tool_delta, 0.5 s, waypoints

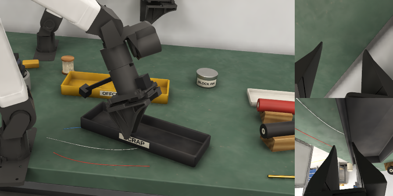R -15 495 742, 40 87 -27, 43 8 90, 30. L 12 427 1327, -2 100 -4, -21 4 98, 75. Camera 1389, 3 48 88, 100 -5 0

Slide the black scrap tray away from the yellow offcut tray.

R505501512501501500500
